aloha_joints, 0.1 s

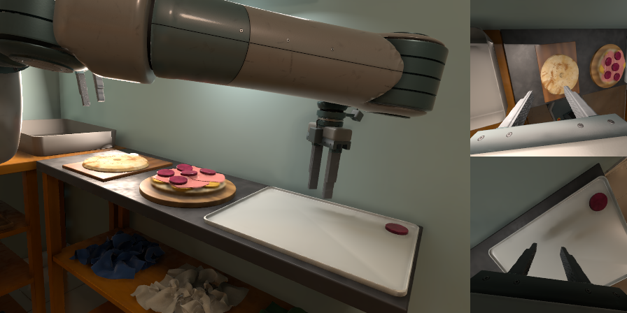R joints 79 67 -81 88 -94 89 -104, 597 -531 69, 0 1 -100, -82 -57 0, 61. L joints 105 44 -99 77 -65 88 20, 684 291 225, -6 -26 -96, -21 -94 27, 80. Torso joints 658. Base. Camera -198 -564 307, 92 32 -22, 34 -94 8
[1.827, 0.763, -1.734, 1.336, -1.140, 1.529, 0.346, 0.63, 1.377, 1.163, -1.410, 1.528, -1.641, 1.546, -1.823, 0.48, 0.658, 0.000, 0.000, 0.000]

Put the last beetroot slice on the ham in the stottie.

[1.827, 0.763, -1.734, 1.336, -1.140, 1.530, 0.346, 0.63, 1.354, 1.208, -1.402, 1.407, -1.641, 1.518, -1.959, 0.48, 0.658, 0.000, 0.000, 0.000]
